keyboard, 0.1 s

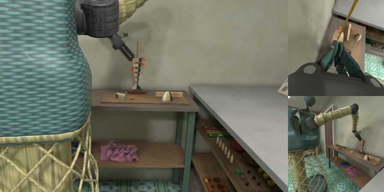R -85 208 1679, 67 74 5, 6 1 -100, 3. Base. Camera 463, 1 28 96, 100 -3 0

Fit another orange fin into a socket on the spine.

> x3
